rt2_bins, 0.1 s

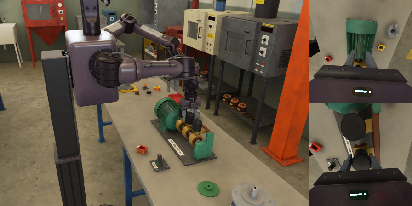R 545 4 183, 0 1 -100, 99 -10 0, 51. L 548 242 268, 1 0 -100, 100 -1 1, 34. Base. Camera -99 -1091 850, 34 84 -42, 93 -36 1

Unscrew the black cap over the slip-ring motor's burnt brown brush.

0 128 128 128 128 128 124 138 128 128 128 128 128 128 177 128 128 128
